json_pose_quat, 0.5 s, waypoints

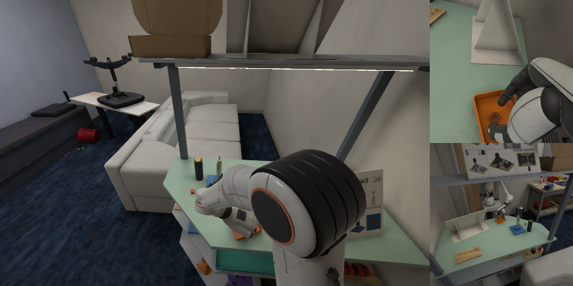R 468 56 48, 36 -9 -93, -24 -97 0, 20, tips 21 38 176, 22 97 178, 9 62 99, -14 57 91, -31 56 82. Base. Camera 29 164 762, 83 6 -56, 7 -100 0
{"arm": {"position": [0.468, 0.056, 0.048], "rotation": [0.022, 0.975, -0.119, 0.188], "gripper": 0.020, "thumb": [0.021, 0.038, 0.176], "index": [0.022, 0.097, 0.178], "middle": [0.009, 0.062, 0.099], "ring": [-0.014, 0.057, 0.091], "little": [-0.031, 0.056, 0.082]}, "base": [0.000, 0.000, 0.000]}

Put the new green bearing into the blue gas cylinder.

{"arm": {"position": [0.529, -0.012, 0.075], "rotation": [0.044, 0.960, -0.159, 0.228], "index": [0.021, 0.096, 0.178], "middle": [0.009, 0.062, 0.104], "ring": [-0.014, 0.057, 0.094], "little": [-0.030, 0.056, 0.084]}}
